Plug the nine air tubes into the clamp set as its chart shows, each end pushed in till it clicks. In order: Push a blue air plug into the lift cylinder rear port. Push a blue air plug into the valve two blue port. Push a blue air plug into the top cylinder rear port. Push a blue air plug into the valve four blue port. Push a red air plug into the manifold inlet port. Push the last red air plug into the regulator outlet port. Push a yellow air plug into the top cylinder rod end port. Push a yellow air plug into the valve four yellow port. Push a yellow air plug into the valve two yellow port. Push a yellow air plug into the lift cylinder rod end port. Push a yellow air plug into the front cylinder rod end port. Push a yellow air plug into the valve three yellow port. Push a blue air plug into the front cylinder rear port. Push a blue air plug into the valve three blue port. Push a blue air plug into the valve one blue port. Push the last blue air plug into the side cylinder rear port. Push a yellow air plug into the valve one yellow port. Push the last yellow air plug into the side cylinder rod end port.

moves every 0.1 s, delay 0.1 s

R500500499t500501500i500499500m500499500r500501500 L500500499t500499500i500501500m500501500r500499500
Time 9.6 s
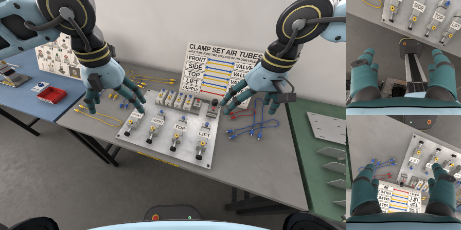C552 R555578317500600500400500500112t519434631i519566631m481566631r481434631e604509259 L462573316500600500600500500112t519566631i519434631m481434631r481566631e394536285 E499552

R502501501499497500500t500512500i500488500m500488500r500512500 L491501500500498500500t500488500i500512500m500512500r500488500
R506503504496492500500 L478503502499494500500
R512508510493485499500t500511500i500489500m500489500r500511500 L457507505498487500500t500489500i500511500m500511500r500489500
R517514516489479498500t500510499i500490499m500490499r500510499 L438513508497481500500t500489500i500511500m500511500r500489500
R522523523487474497500t500511500i500490500m500490500r500510500e492515533 L424517510497478500500t500489500i500511500m500511500r500489500
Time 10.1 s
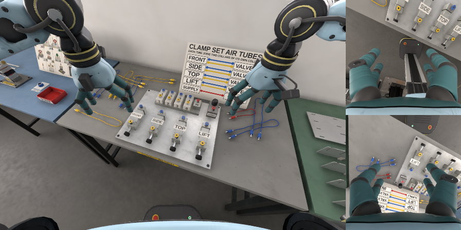C552 R558580320501600493401500486088t519448631i519553632m481553632r481447632e603511263 L450575318500600498599500512089t519552631i519447631m481447631r481553631e387539279 E499552

R526530527487471496500t500511500i500489500m500489500r500511500e492523540 L418520511497479500500t500489500i500511500m500511500r500489500
R529535530487470495500t500512500i500489500m500489500r500511500e490526542 L416521510498481500500t500489500i500511500m500511500r500489500
R531537531488470493500t500512500i500489500m500489500r500511500 L417522510498482500500t500489500i500511500m500511500r500489500
R530535530488470492500t500512500i500489500m500489500r500511500 L417522510498483500500t500489500i500511500m500511500r500489500
R526530527489470491500t500512500i500489500m500489500r500511500e476519535 L417523510498483500500t500488500i500511500m500511500r500489500
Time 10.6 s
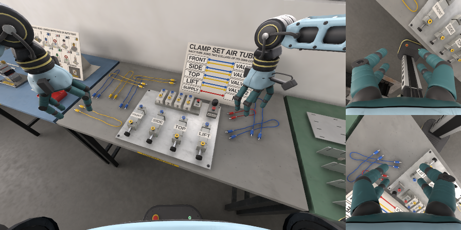C552 R570592330512597477413500451058t519464631i519539631m481539631r481461631e601519276 L420583322503600495593499537059t519536631i519461632m481461632r481539631e377546265 E499552

R520522522490471490500t500512500i500488500m500488500r500512500e480521530 L416522510498483500500t500488500i500512500m500512500r500488500
R514514516492474491500t500505500i500488500m500488500r500512500e483517523 L416522509498483500500t500489500i500512500m500512500r500488500
R509507510494479492500t500506500i500493500m500493500r500507500e487511516 L416521509498481500500t500494500i500507500m500507500r500493500
R505503506496485494500i500494500m500494500r500506500 L416521508498479500500t500497499i500506499m500506499r500494499
R502501503498490496500t500505499i500494498m500494498r500506498 L423518507498477500500t500496499i500505499m500505499r500495499
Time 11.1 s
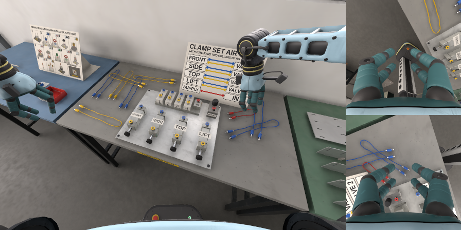C552 R577600338534590472438499421030t519478631i519524632m481524632r481476632e593526288 L382593328508599492579499561030t519521631i519476632m481476632r481524631e374551257 E499552

Rt500510497i500485495m500485495r500515495 L434514506498476500500t500493498i500511497m500511497r500489497
R501500499t500501500i500498500m500498500r500502500 L452509504499478500500t500498499i500503499m500503499r500497499
Rt500498501 L469505502499482500500t500502501i500500501m500500501r500500501
L484502500500488500500i500497501m500497501r500503501
hold
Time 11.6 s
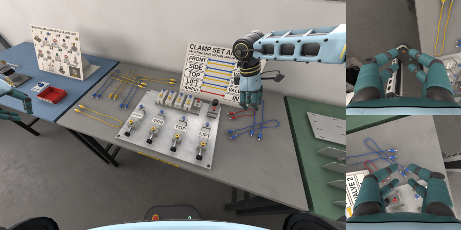C552 R577600339537589473442500419023t519480631i519519631m481519631r481481631e592526289 L363598330512599492558500581023t519520631i519480631m481480631r481520631e375552260 E499552

Rt500499500 L499499499t500501500
hold
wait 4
R502499498 L502498498
hold
hold
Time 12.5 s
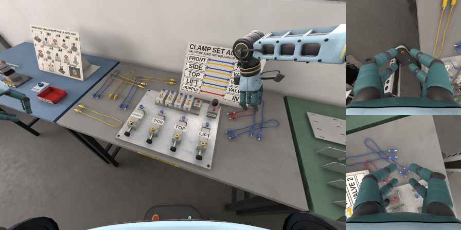C552 R578600339537589473442500419025t519479631i519520631m481520631r481480631e592526289 L362598330512599492557500582025t519520631i519480631m481480631r481520631e375552260 E499552

R502500498
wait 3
B501500500
B508502498
B519506496
B531511493
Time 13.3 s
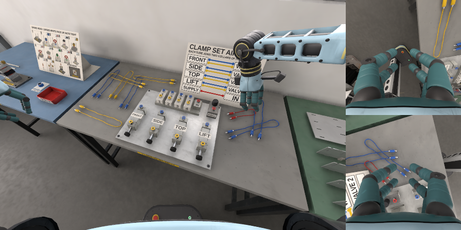C552 R578599339537589474442500419025t519479631i519520631m481520631r481480631e591526292 L362597331512599493557499582025t519520631i519480631m481480631r481520631e374552264 E499552

B541514491
B547515489
B548515489
B544514490
L503496495 B537512492
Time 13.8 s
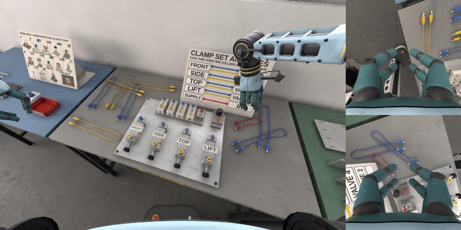C552 R578600338537589473442499419025t519479631i519520631m481520631r481480631e592526290 L362598330512599492557500582025t519520631i519480631m481480631r481520631e375551262 E499552

B527508494
B514504496
hold
hold
hold
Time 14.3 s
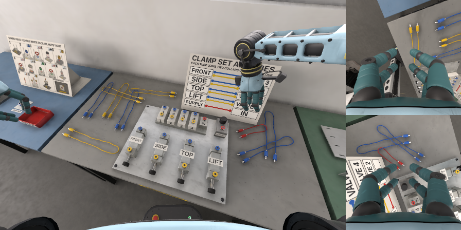C552 R578600338537589473442500419025t519479631i519520631m481520631r481480631e593526287 L362597329512599492557500582025t519520631i519480631m481480631r481520631e375551258 E499552

hold
hold
hold
hold
hold
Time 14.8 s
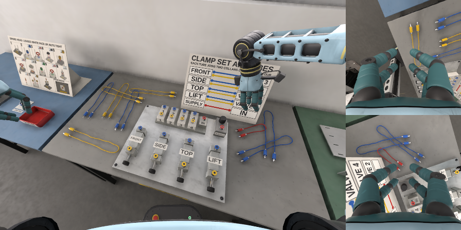C552 R578600338537589473442499419025t519479631i519520631m481520631r481480631e592526289 L362598330512599492557500582025t519520631i519480631m481480631r481520631e375551260 E499552

hold
hold
hold
hold
R504498499501501500500
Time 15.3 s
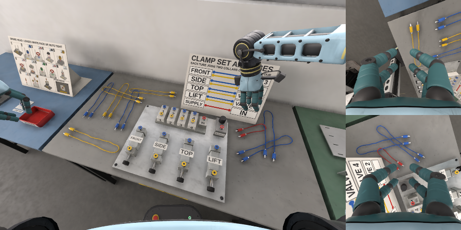C552 R578600338537589473442500419025t519479631i519520631m481520631r481480631e592526289 L362597330512599492557500582025t519520631i519480631m481480631r481520631e375552260 E499552

R513494497502506499500
R528488495504514498500
R546481492507525498500e518490481
R563475486510536498500e526487471
R576472477511546499500e532486460
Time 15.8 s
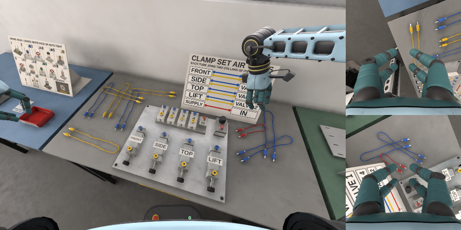C552 R585597337535590472432504427025t519479631i519520631m481520631r481480631e596525285 L362598330512599492557500582025t519520631i519480631m481480631r481520631e375552260 E499552

R583473465512555500500e539492451
R584480454511562504500e542500444
R577492445508567508500e543511439
R564508441504569514500e541523439
R544525442499568519500e538537443
